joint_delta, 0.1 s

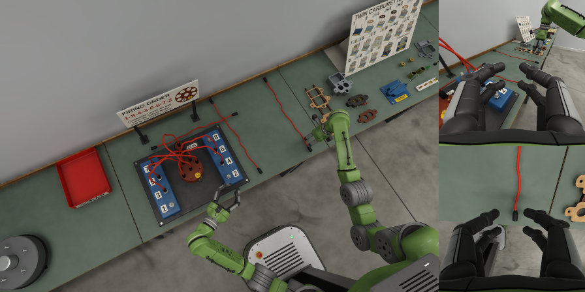R joints 14 10 77 25 58 -140 127, 578 -305 109, 6 5 -100, 8 -100 -4, 40, tips 18 -28 146, 18 28 147, -18 28 146, -18 -28 147. L joints 35 -23 73 67 125 -123 68, 514 199 242, 49 -85 -18, -87 -50 0, 23, tips 19 19 147, 18 -19 147, -18 -20 146, -18 19 147. Torso joints 612. Base. Camera 387 358 1354, 28 -17 -95, -45 -89 3

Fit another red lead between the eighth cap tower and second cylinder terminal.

R491532449487456520504501t500500500i500500500m500500500r500500500 L500500500500501499500501t500500500i500500500m500500500r500500500 B500500500
